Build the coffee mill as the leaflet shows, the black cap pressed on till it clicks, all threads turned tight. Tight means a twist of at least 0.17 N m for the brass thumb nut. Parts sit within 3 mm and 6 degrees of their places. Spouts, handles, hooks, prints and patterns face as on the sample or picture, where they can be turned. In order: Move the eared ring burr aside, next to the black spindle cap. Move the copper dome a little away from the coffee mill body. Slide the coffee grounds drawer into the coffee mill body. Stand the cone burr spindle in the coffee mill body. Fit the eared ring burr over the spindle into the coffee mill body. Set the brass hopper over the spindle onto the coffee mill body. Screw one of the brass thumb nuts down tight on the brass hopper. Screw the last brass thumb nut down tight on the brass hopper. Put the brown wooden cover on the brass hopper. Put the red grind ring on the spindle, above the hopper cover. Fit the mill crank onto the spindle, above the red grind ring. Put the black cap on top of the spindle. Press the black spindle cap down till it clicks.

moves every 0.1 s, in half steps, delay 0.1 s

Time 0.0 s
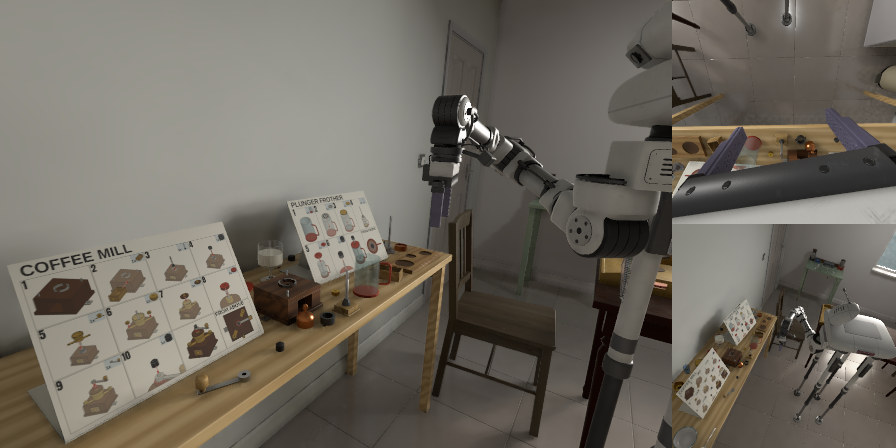C514 R561549449500600501458501409110e623516510

hold
R497502500500504500500
R494506502499510498500
R487512506499518498500
R480518507497526497500
R475522508497534497500
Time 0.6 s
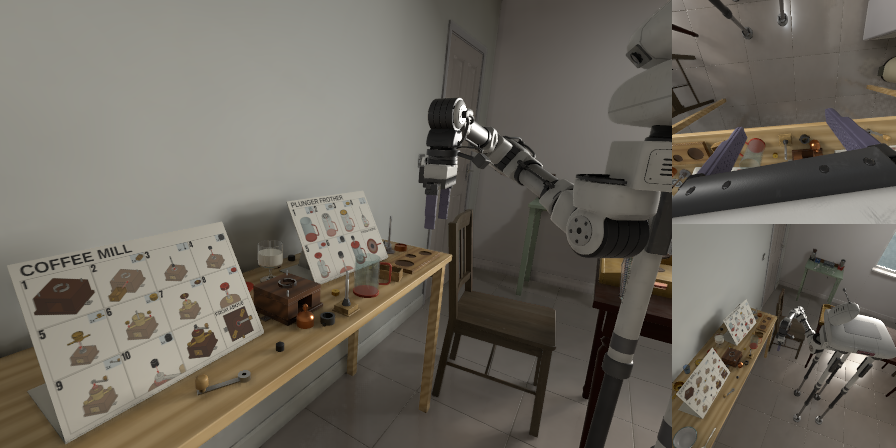C514 R559551450501600500449501414110e623515510

R472524508497538497493
R472526508496538495500
R471524509496538495493
R472524511497538497500
R472524508496538498494
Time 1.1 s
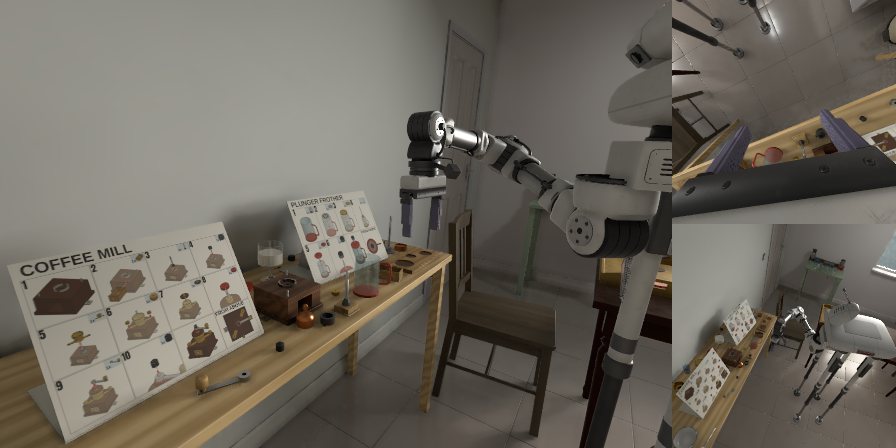C514 R552558453504600496422501437096e621514509

R472526508496538498500
R471526509496538498493
R471524509496536498500e496496498
R471524509496536498494
R471524506494538500500
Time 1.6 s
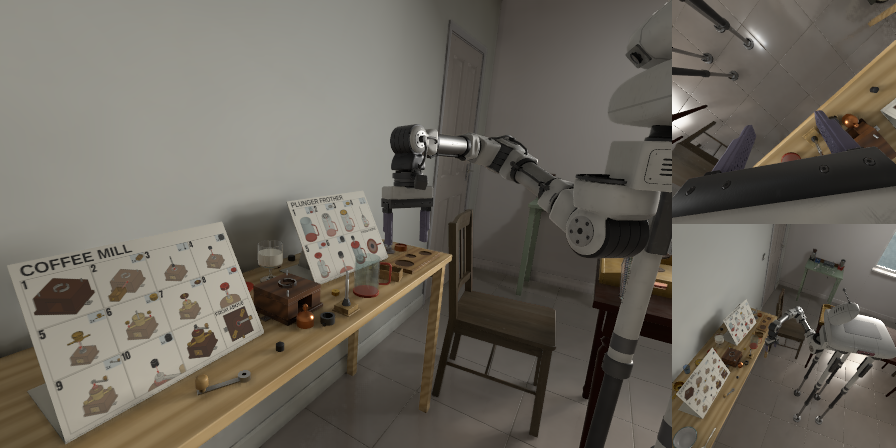C514 R544565455504599491405501468077e618514508

R471526506494538500493
R471526509494538500500
R471524509494538500493
R471524509496538501500
R471526509496538501494
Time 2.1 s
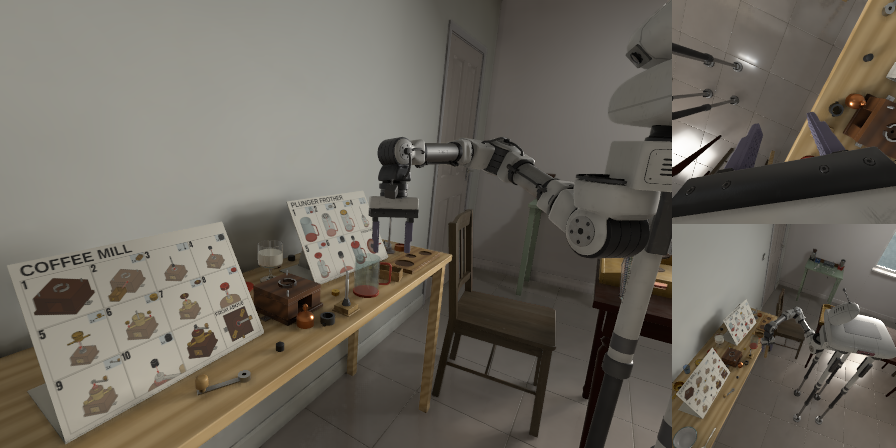C514 R536572457500599485400501504063e616516508

R470526508496538501500
R468526509496538501497
R471524509494538502500
R471524509494538502500
R469526510497538503500
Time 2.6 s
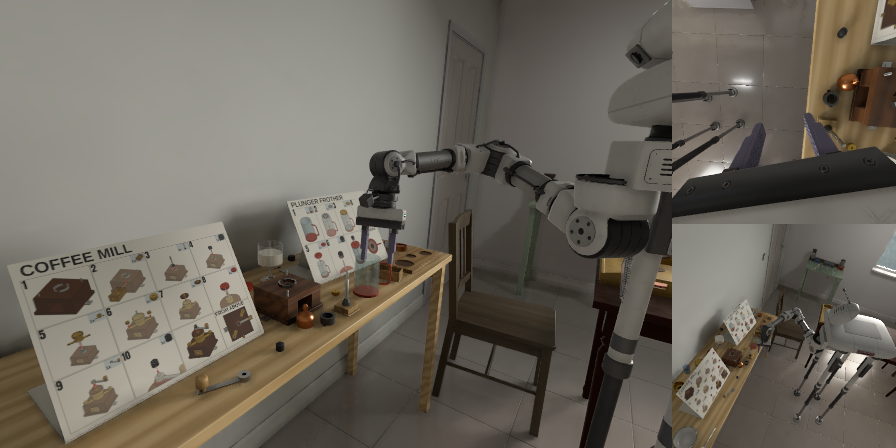C514 R528579460493598481408501539054e614517508

R468526509497538503500
R469526510495538504500
R469524510495536504500
R471526509495536504500
R471526509497538503500
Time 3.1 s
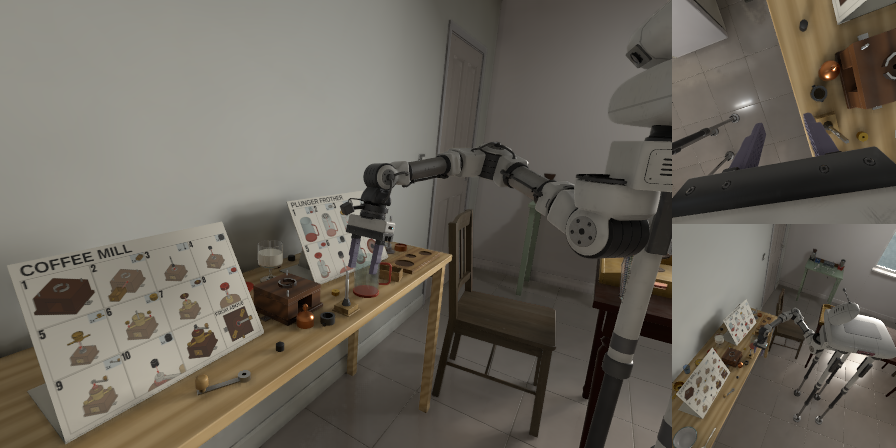C514 R520586463483597482427500569054e612518508

R469526510497538503500
R471526512498538504500
R471526512497538505500
R472526511497538505500
R472528511498538504500
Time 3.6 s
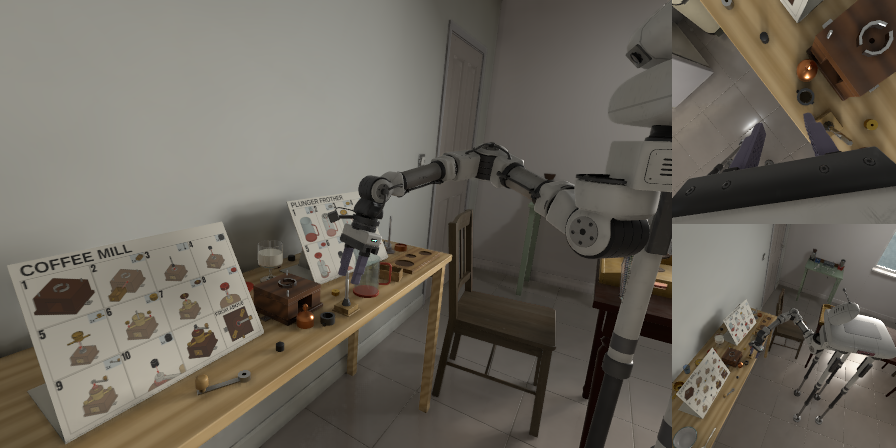C514 R512593466474596487456501590054e609519507

R471528512500538506500
R471528512500538506500
R474528512500538506500
R475528511501538504500e478506493
R478530511501538504500e477524498
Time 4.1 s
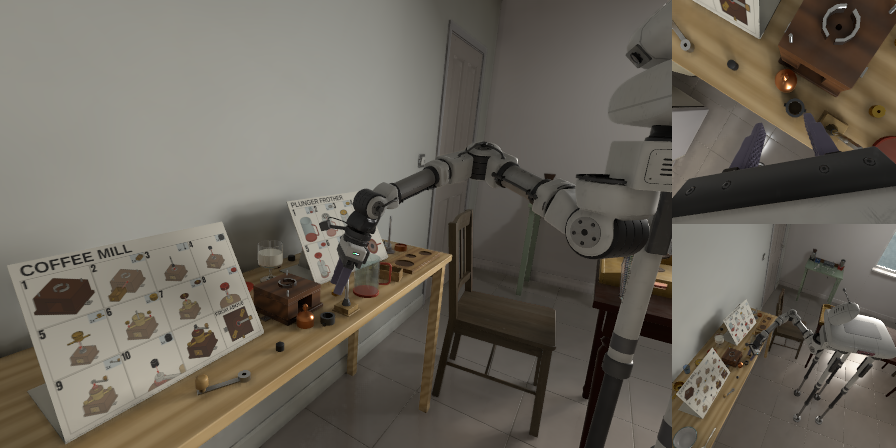C514 R504601469467594497491500600054e603518505

R479534510500538506500e476524497
R482536510500538506500
R487534509501538504500
R491532508501536504500
R495530504503528503500
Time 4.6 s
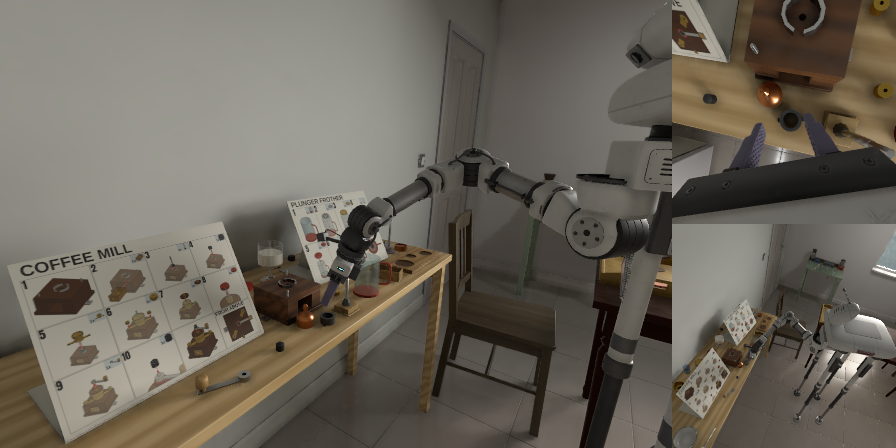C514 R499610471463593510526500597054e597523503

R498524501501518502500
R500514500500510500500
hold
R500502500
hold
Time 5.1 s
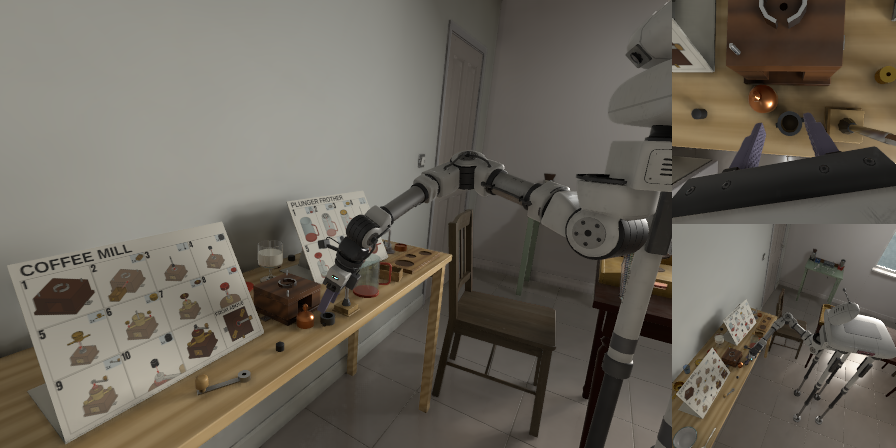C514 R499614472464592515538500593054e593525502

R500500500
R501504504
R502514509500498500500
R502526509
R502534506
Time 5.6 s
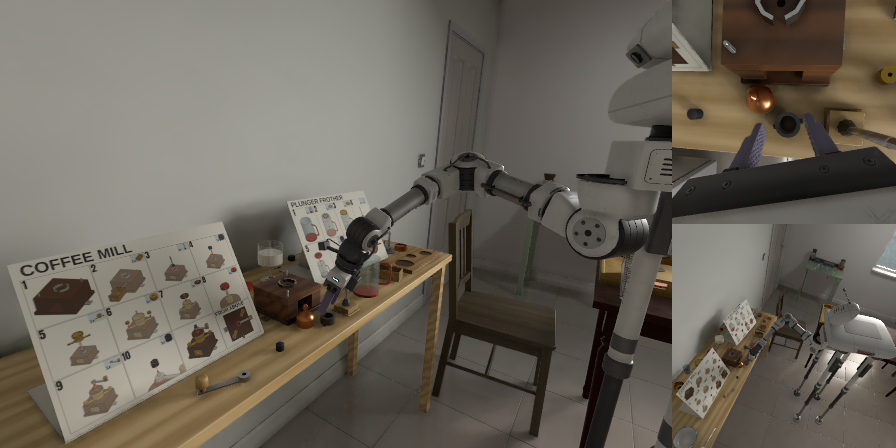C514 R499616473464592515537500593054e593525502

R501532502
R500526500
R500516500
hold
hold
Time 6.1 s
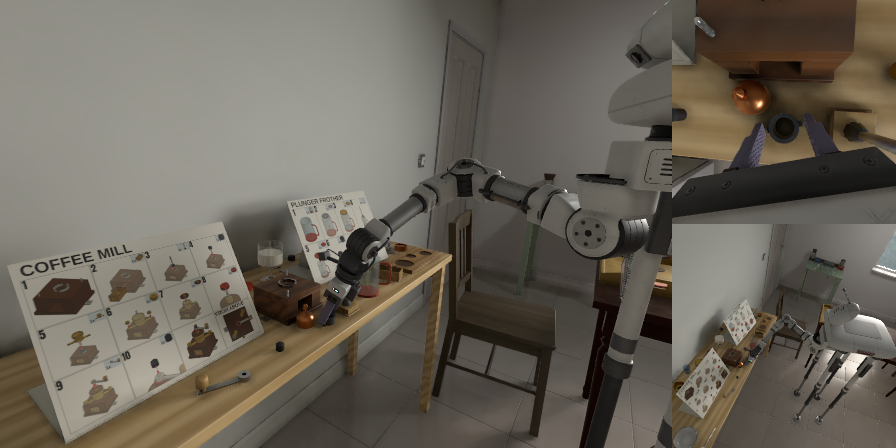C514 R499623474464592515537500593054e592530503

R500500500500500500460
R500500500500500500460
R500500500500500500460
hold
R500500500500500500460
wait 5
R500484500
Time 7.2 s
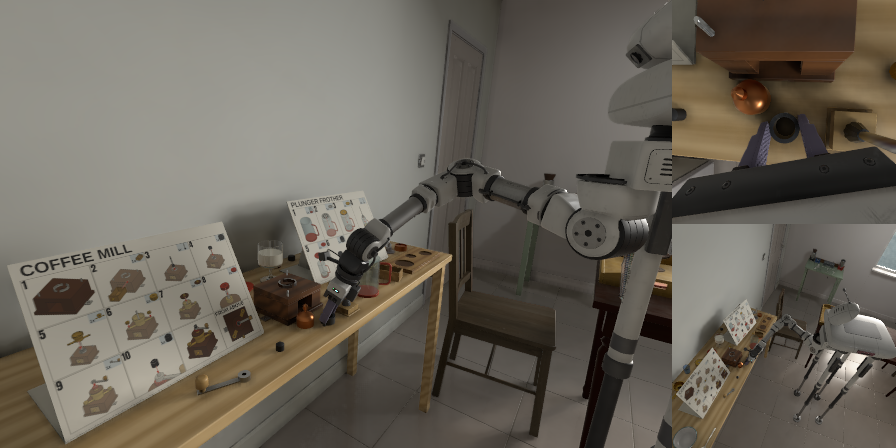C514 R499623473464592515537500593039e592530503

R499464498
R498440488
R495428475
R483436449
R468456425
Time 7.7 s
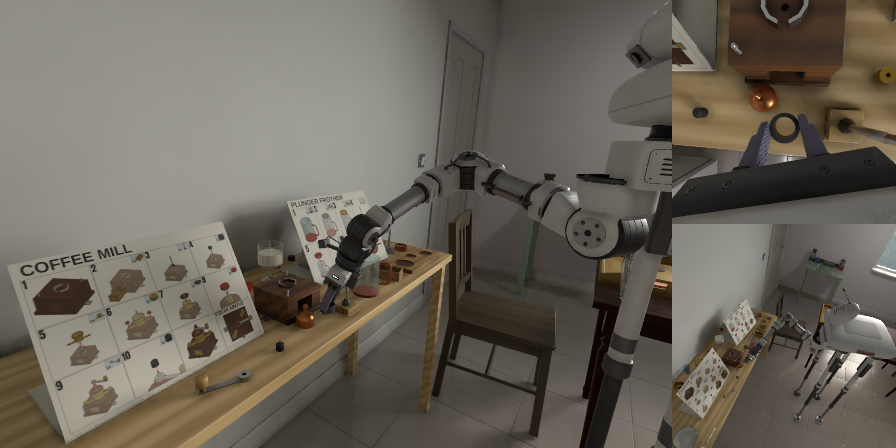C514 R499612471464592515537500593039e593524502

R456492414
R453524417
R461554436
R472568458
R486560480
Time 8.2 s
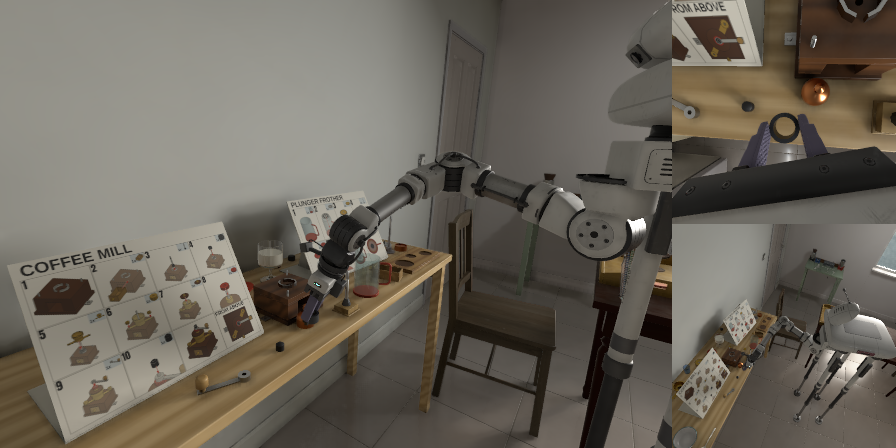C514 R488612451464592515537499593039e578526491

R496540493
R500520500
R500506500
hold
hold
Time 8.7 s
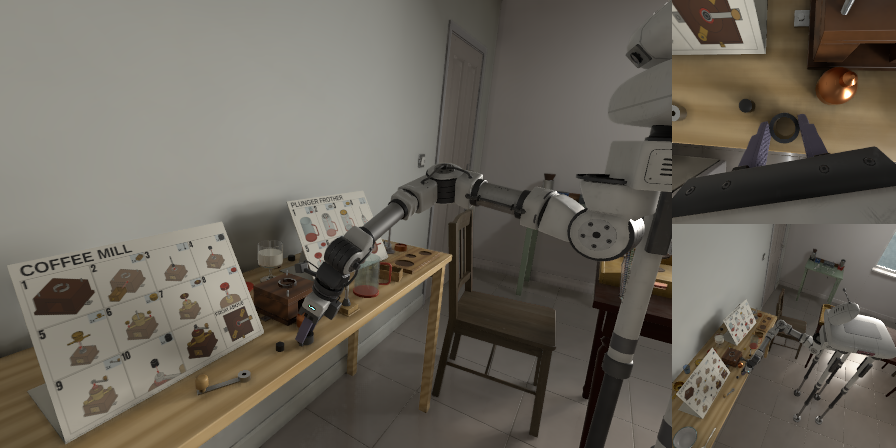C514 R486622448464592515537500593039e574533489

R502502499
R502504499
R500508500
R500510500
hold
R500500500
hold
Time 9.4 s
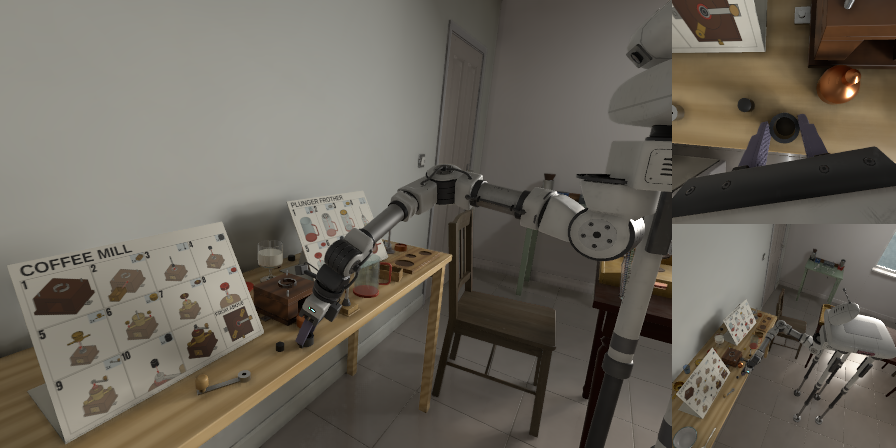C514 R486623448463592515537500593039e574533489

hold
hold
hold
hold
R500500500500500500515
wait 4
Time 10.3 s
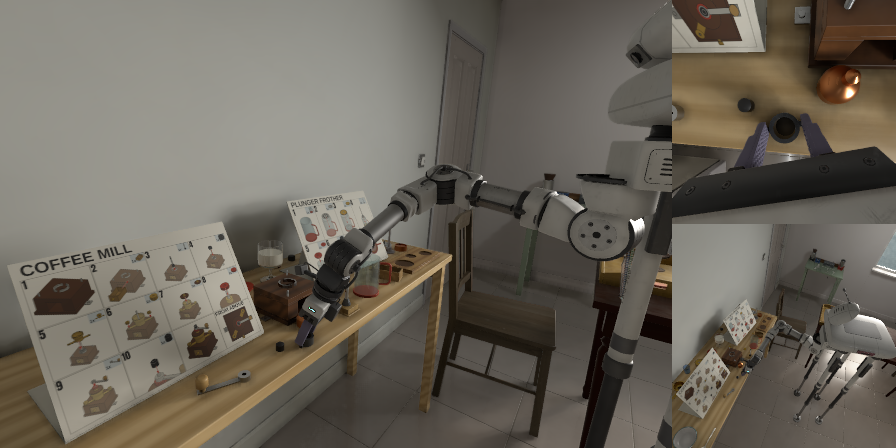C514 R486623448464592515537500593053e574533489

hold
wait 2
R501484502
R501464502499502498500
R502444512494508490500
R502432524490514479503
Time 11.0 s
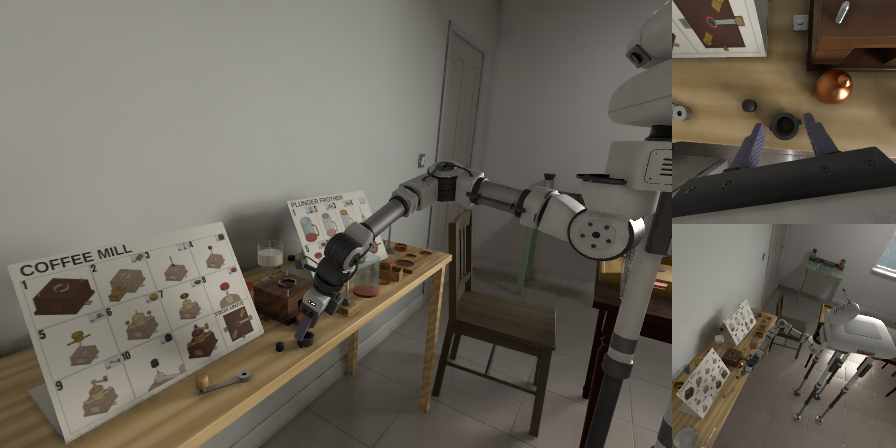C514 R486618448465593514538500592054e574531489

R499430545488518474500
R496442564487520472511
R494462573485518473500
R493484572486516478500
R494502555489514483500
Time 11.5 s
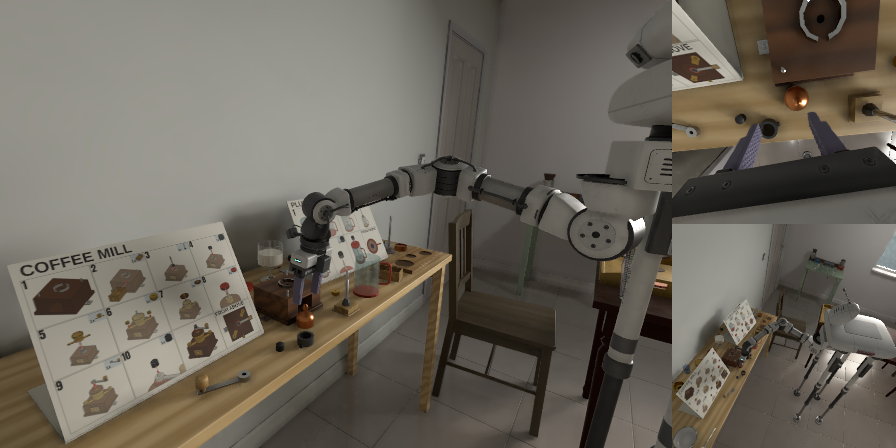C514 R486603464490599506553500585065e576528490

R499516533491510487500
R500524513495508491500
R503530503498506494500
R502520499
R500506500499502498500
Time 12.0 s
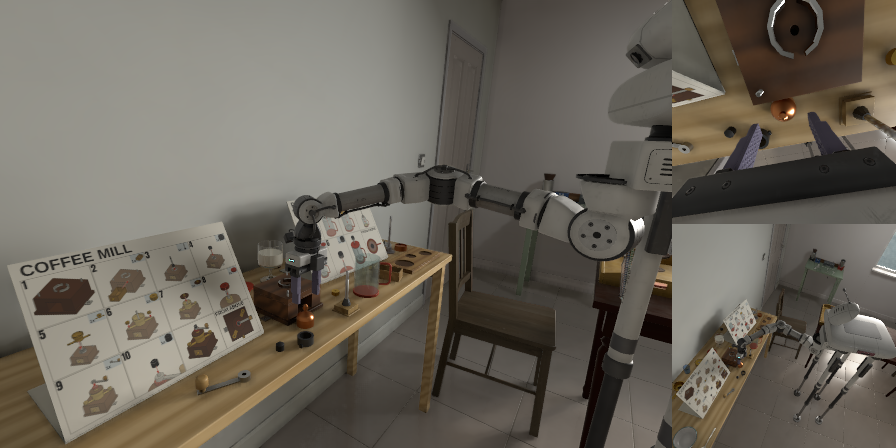C514 R486608470500600500560500580065e573534488

hold
R500500500500500500500
R500502500
R499512498
R500526497
R500542497
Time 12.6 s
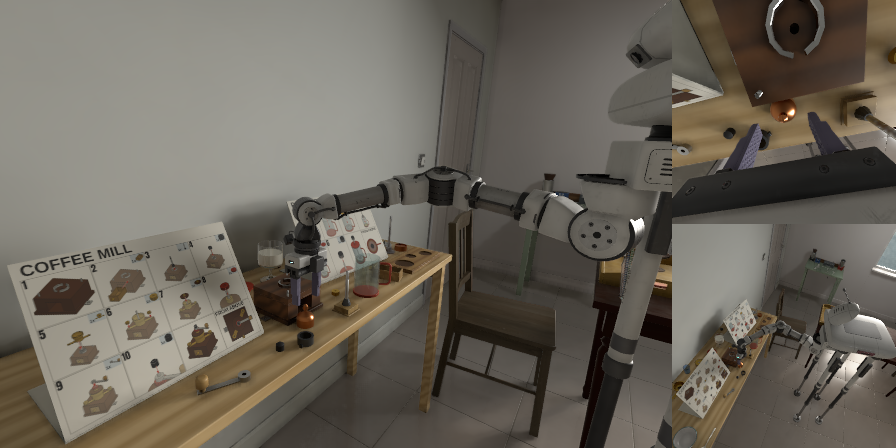C514 R486609470500600500560500580065e572535488

R500550500
R500552500
R500546500
R500536500
R500526500
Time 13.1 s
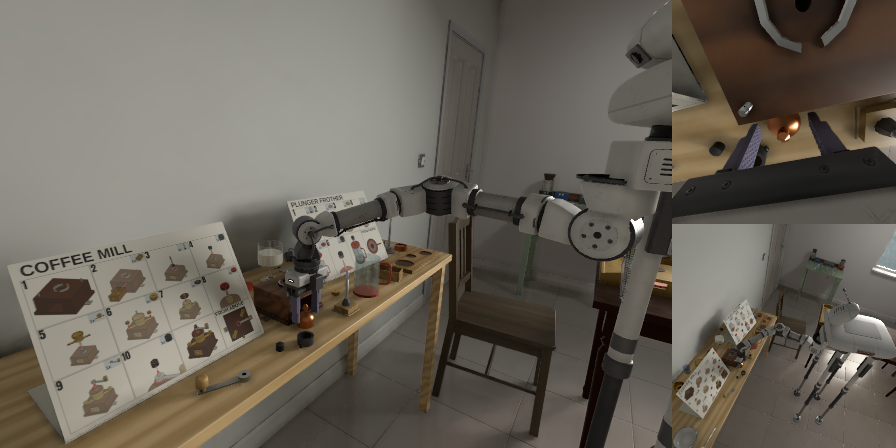C514 R486622469500600500560500580065e571541488

R500512500
hold
hold
R500500500500500500496
hold
hold
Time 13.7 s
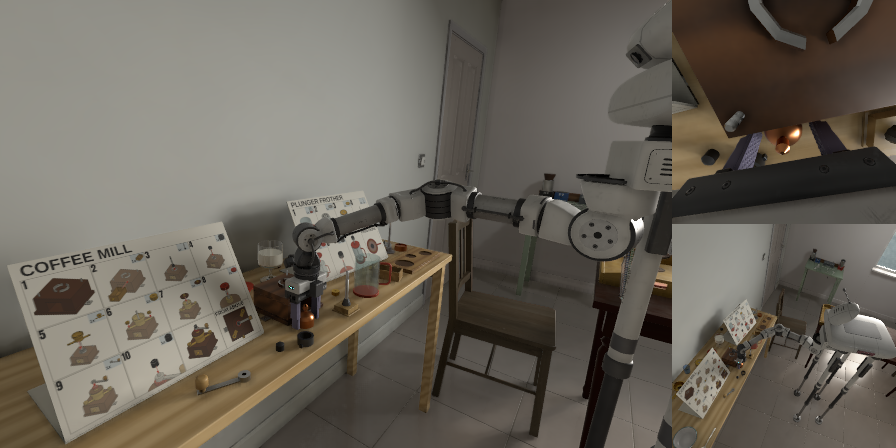C514 R486625469500600500560500580065e571543487

hold
R500500500500500500496
hold
R500500500500500500496
hold
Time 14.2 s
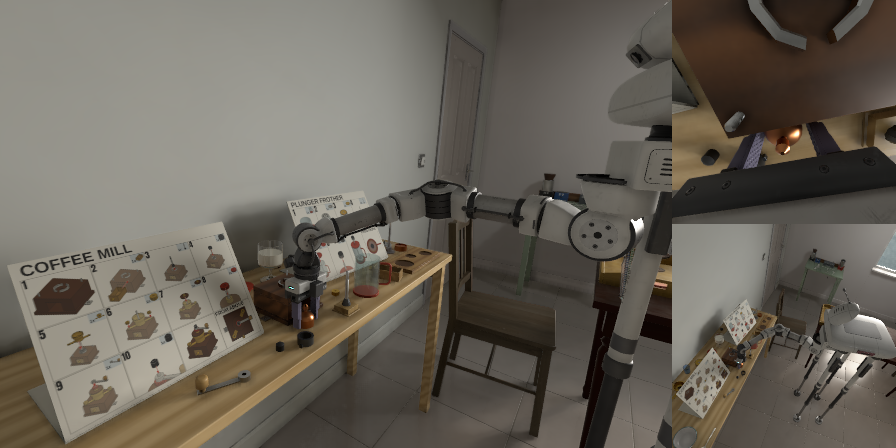C514 R486625469500600500560500580053e571543487

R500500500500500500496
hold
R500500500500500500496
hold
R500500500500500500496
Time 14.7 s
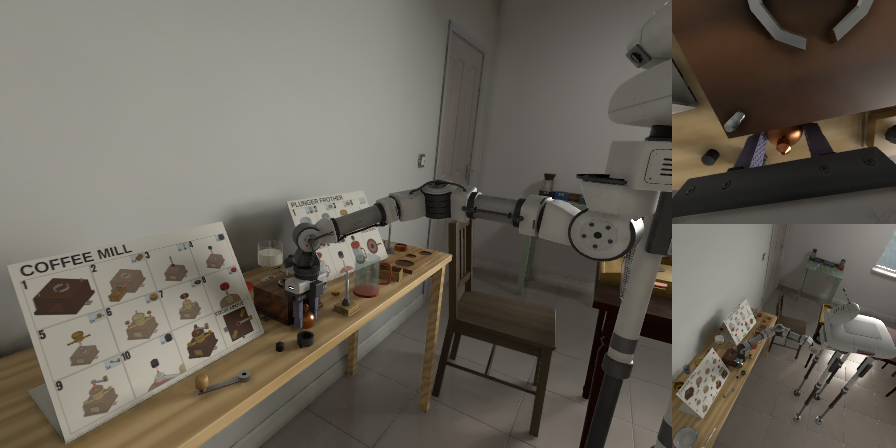C514 R486625469500600500560500580046e571543487

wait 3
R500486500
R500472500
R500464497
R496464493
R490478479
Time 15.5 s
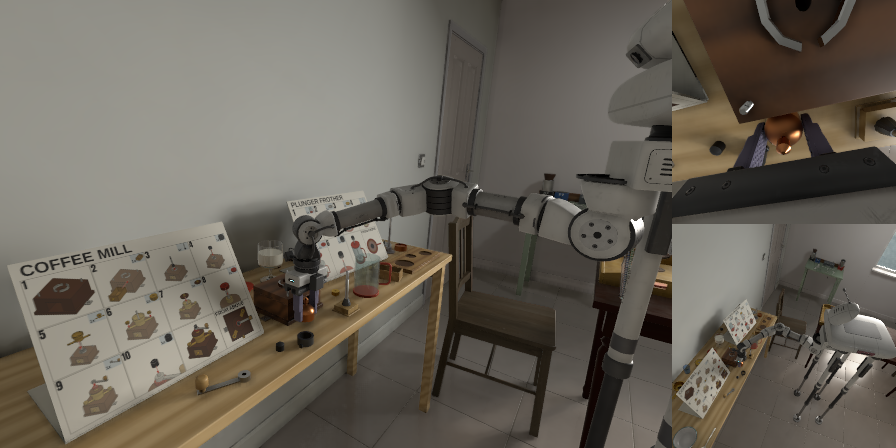C514 R486619469500600500560500580047e571541488

R484496463
R483512462
R487524472
R493530485
R499528496
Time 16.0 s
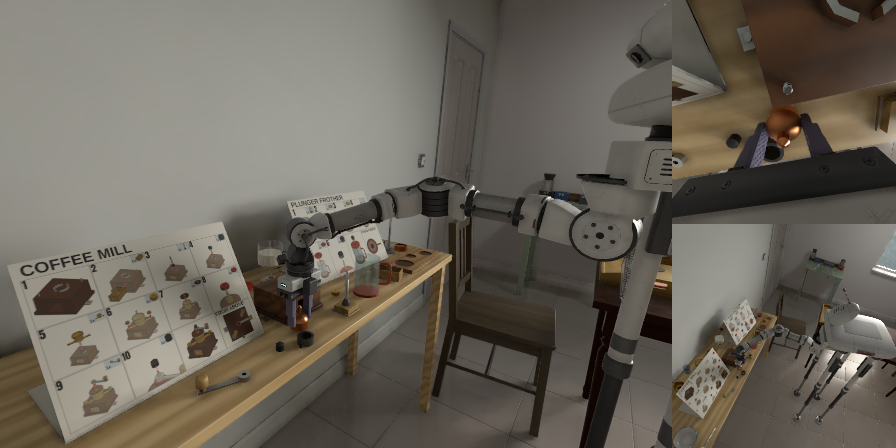C514 R482621461500600500560500580046e567541483

R500516500
hold
hold
R500510500
R500514500
R500518500
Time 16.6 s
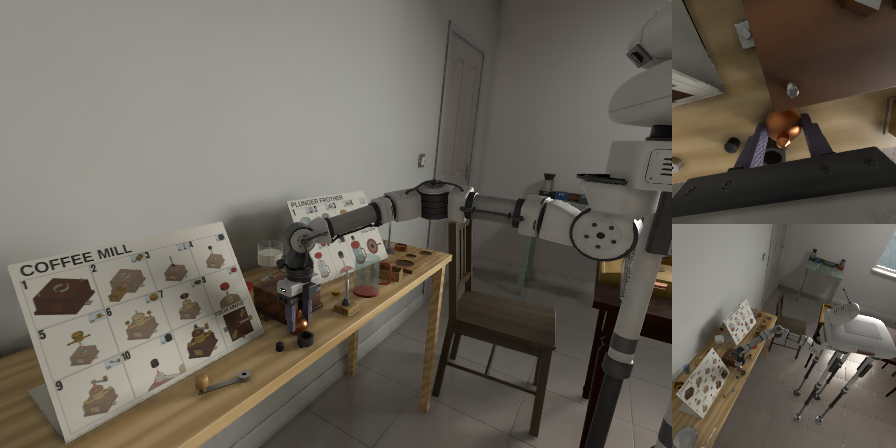C514 R482623461500600500560500580046e567543482

R500502500
hold
hold
hold
hold
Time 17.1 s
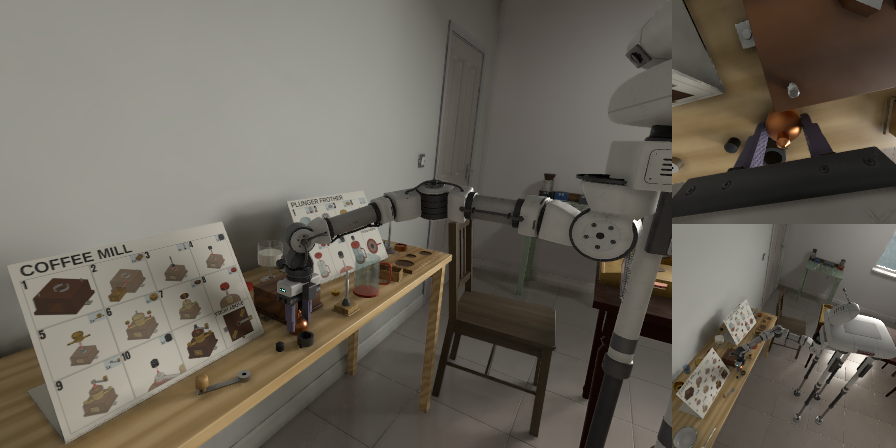C514 R482623461500600500560500580046e567543483

hold
R501502502500500500520
hold
hold
hold
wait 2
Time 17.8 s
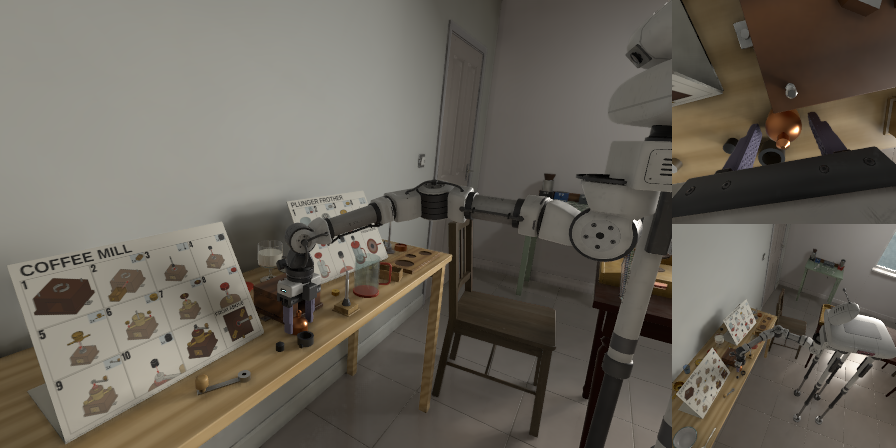C514 R482623461500600500560500580066e567543483

hold
hold
R500482500
R500464500
R500442500
R501430502
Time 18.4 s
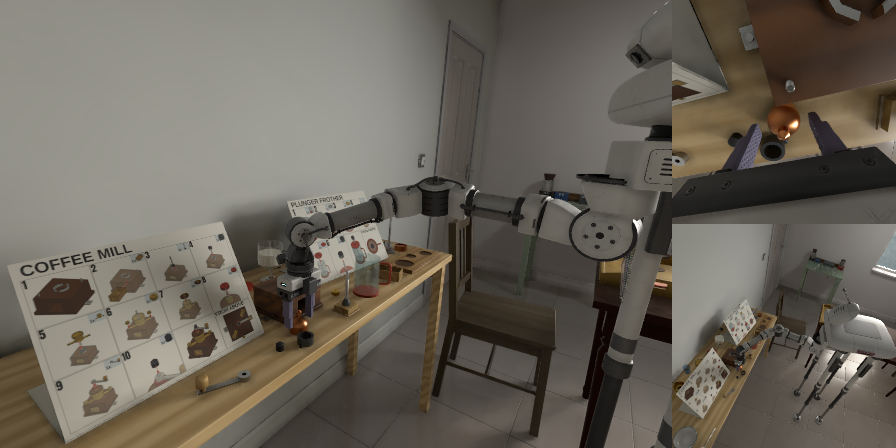C514 R482618461500600500560500580066e567541483

R503436510
R510452523502500499497
R519464550
R530474575
R537482592498498501493
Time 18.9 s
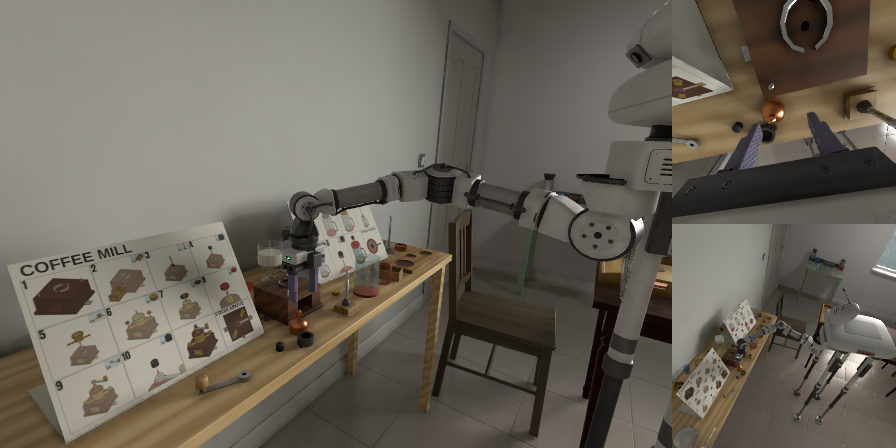C514 R485604469500600501560499580063e571532486

R541486597498498501484
R540490600499496498500
R540494600499494498492
R540496600500492500500
R542498598500492500493
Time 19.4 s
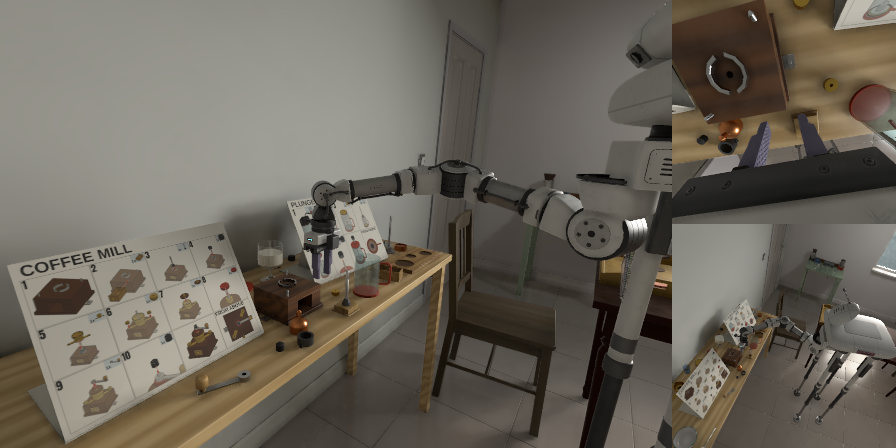C514 R496601495500600499557500582039e584531498

R541500597502492499500
R541502597502492499500
R542504598500492500500
R543506600501494502500
R548508596501494502500
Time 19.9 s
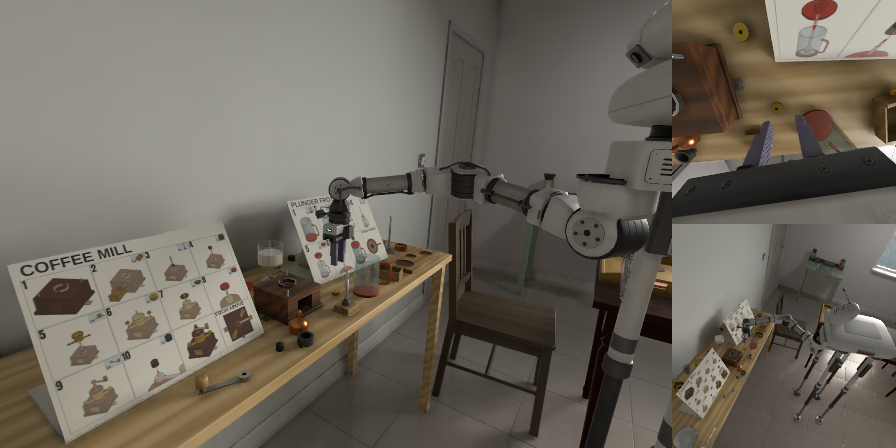C514 R508601522500600500551500586032e595532504

R552508592500492500500
R558510587500492500500
R563514583502492499500
R566518583502492499500
R566520580500492500500
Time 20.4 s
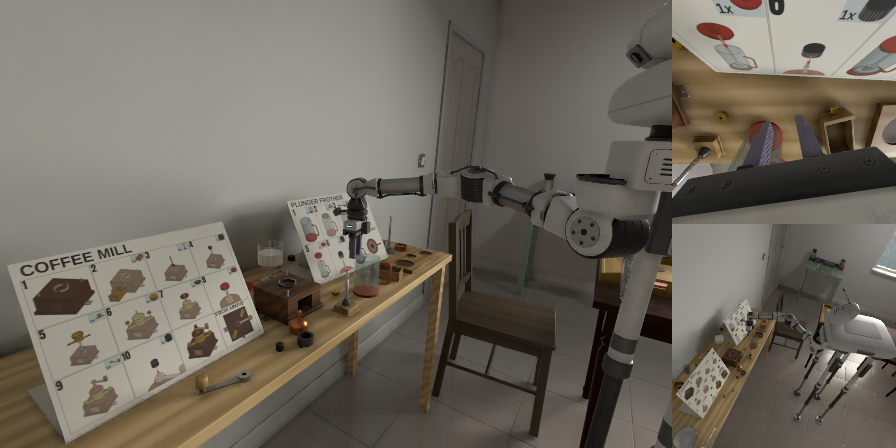C514 R523604546501600500544500590032e604535509

R562526573501494502500
R555530561501494502500
R535530538
R516528518502498499500
R504518505
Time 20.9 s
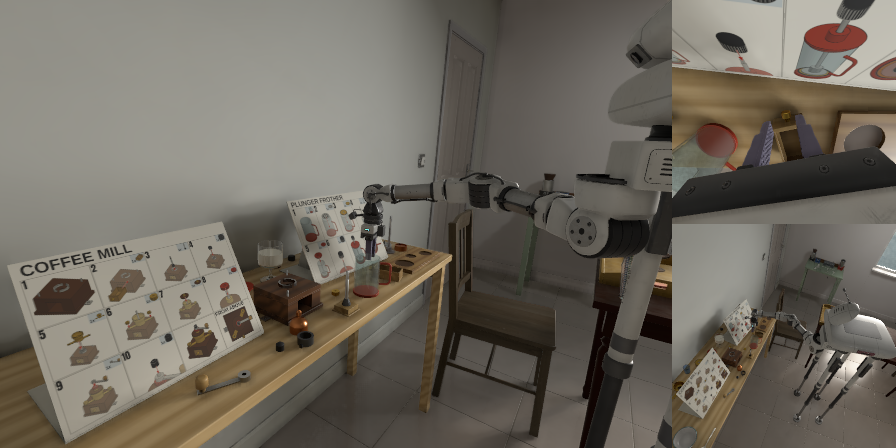C514 R537612561500600500540500592032e612540512

R501506502
R500500500
hold
R499502498
R500512497498496501500
R505526496498494501500
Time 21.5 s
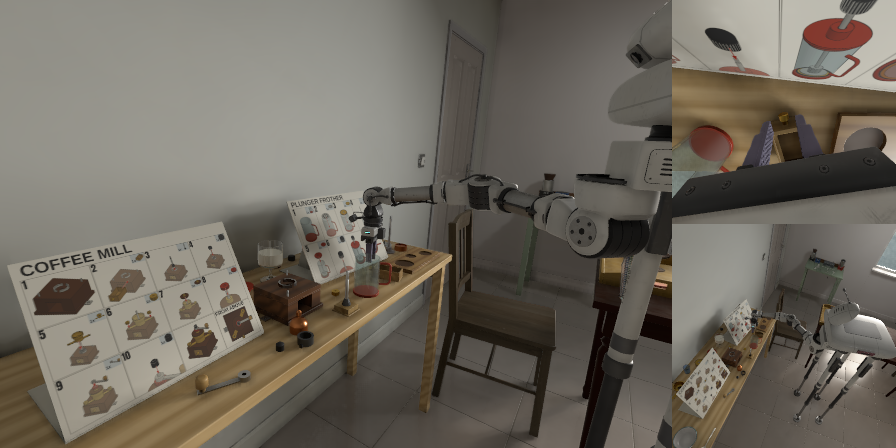C514 R537614562500600501539499592032e612542513

R503540497
R502546499500498500500
R502540499
R500528500
R500514500
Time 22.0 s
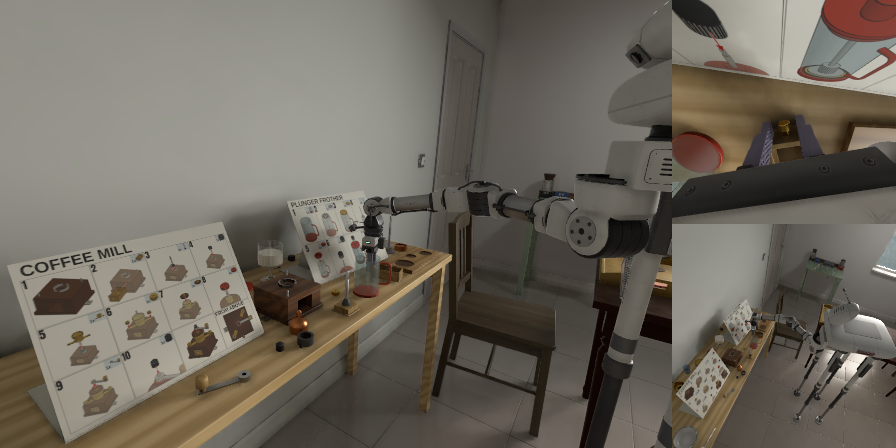C514 R538623561500600500536500593032e612547513

hold
hold
R500500500
R500500500500500500468
hold
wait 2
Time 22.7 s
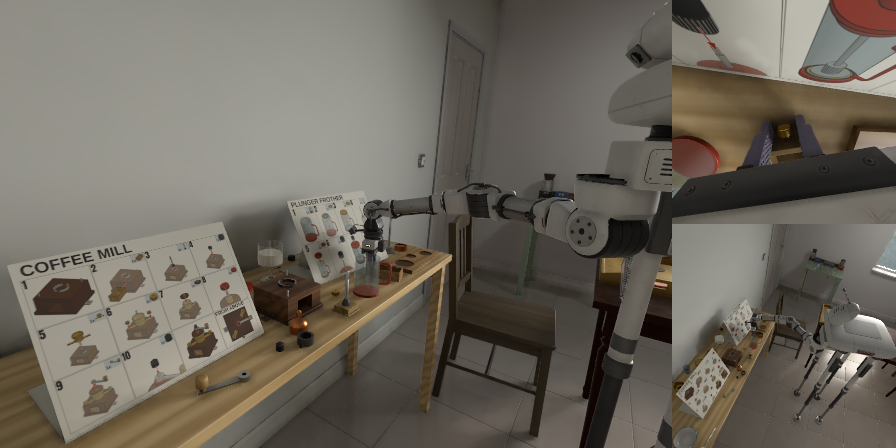C514 R538625561500600500536500593031e612548513

hold
hold
hold
hold
R500484500
R500464500500498500500
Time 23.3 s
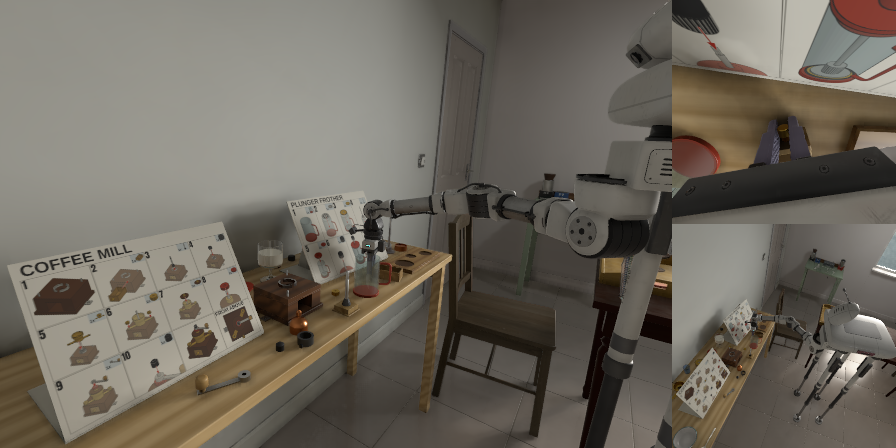C514 R538625561500600500536500593014e612548513

R500448497500488500500
R499442493500476500500
R495438485500466500500
R492440475500462500500
R490444467500462500500
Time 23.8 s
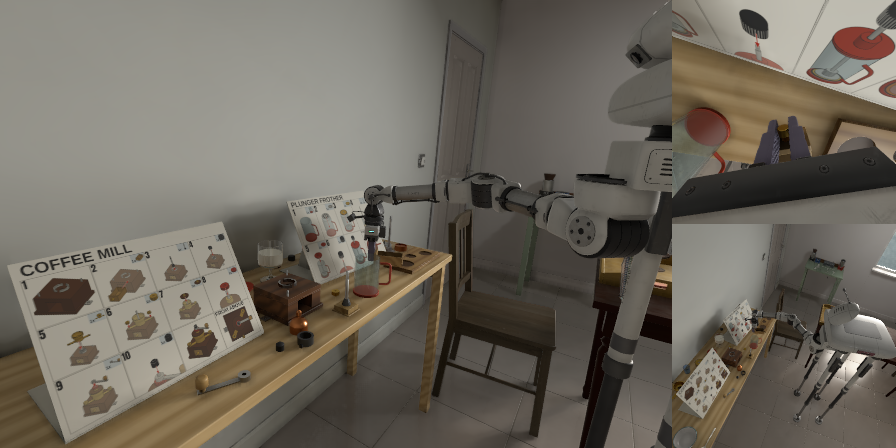C514 R537610559500600500517500598014e614540513

R490448461500462500500
R491452458500462500500
R488454455499462498500
R485458452499462498500
R486460449500464500500
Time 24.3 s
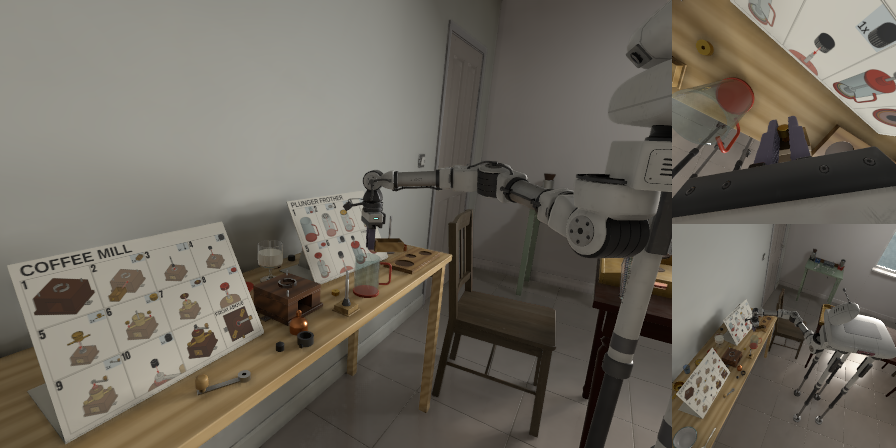C514 R534597548500600500481500598014e617532513

R486462446500464500500
R486464446500462500500
R483468446498462501500
R483472443498462501500
R483474443500462500500
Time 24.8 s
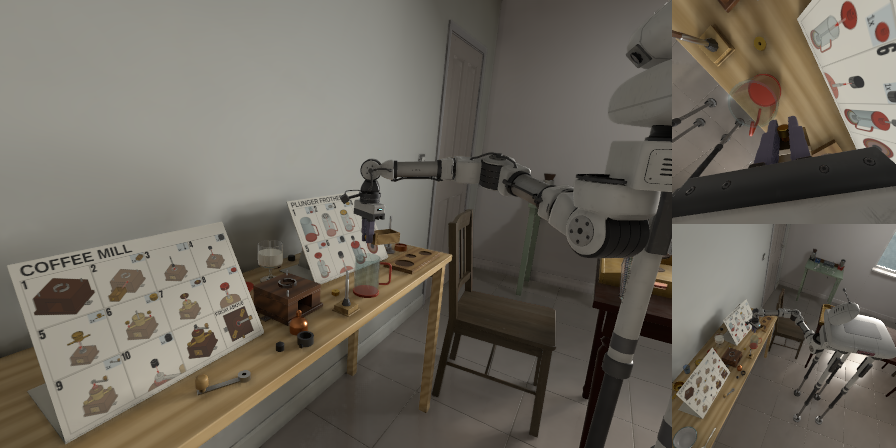C514 R530587533500600500448500586014e618526512

R482474442500462500500
R482478442500462500500
R482482439500462500500
R484486438500464500500
R484488438500464500500
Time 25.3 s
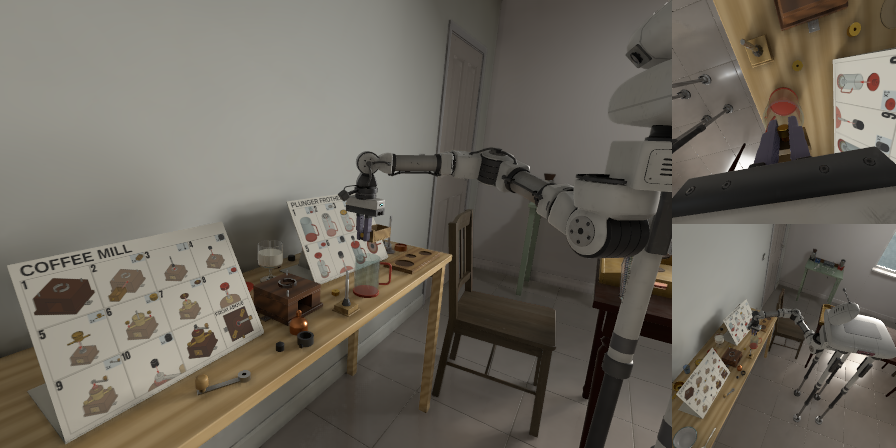C514 R525581517500600500421500562014e616523511

R484490438500462500500
R484494438499462498500
R485496436500462500500
R487498435500462500500
R488500437500462500500
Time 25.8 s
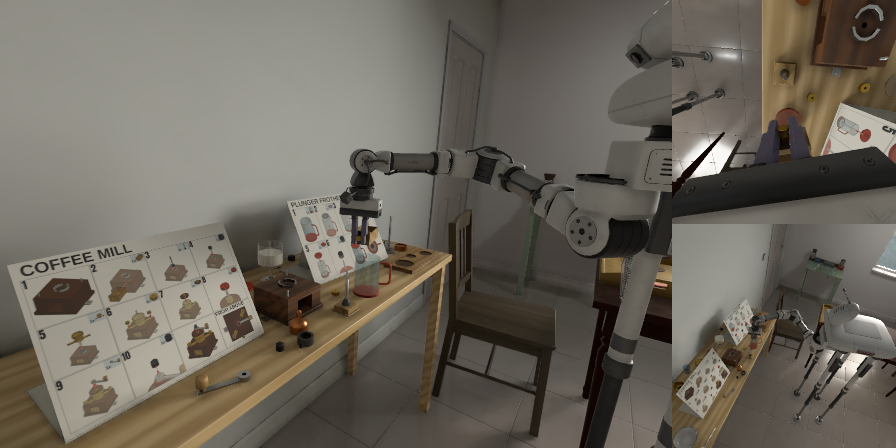C514 R521580499500600500405500530014e611522509

R488504437500464500500
R488508437500464500500
R489510435500462500500
R491512437498462501500
R491514437498462501500
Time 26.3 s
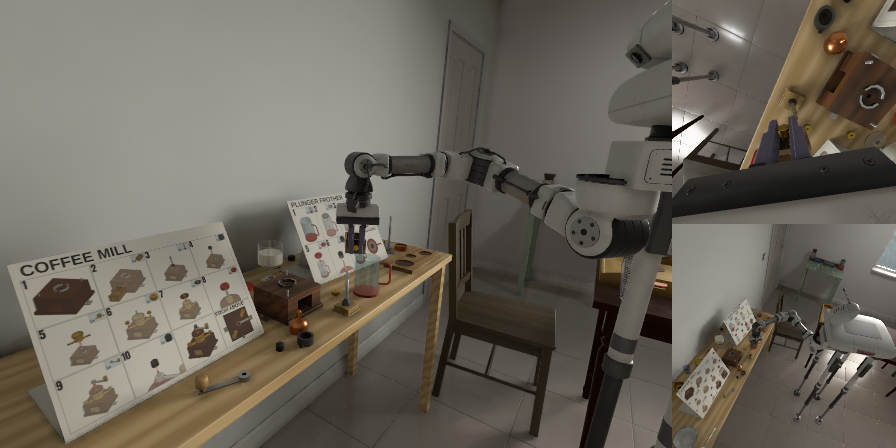C514 R517581482500600500400500495014e605523507

R492520438500462500500
R492526441500462500500
R490534445500462500500
R491542452500464500500
R493552464500464500500
